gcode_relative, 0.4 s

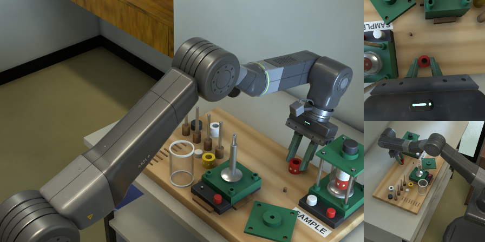R 715 -68 57, -38 0 -93, -1 100 0, 31. Base. Camera -182 -663 946, 53 60 -59, 75 -66 0

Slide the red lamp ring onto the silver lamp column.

G91 G1 X-9.2 Y3.5 Z43.1 A0.0 B0.0 C0.0 S20.9
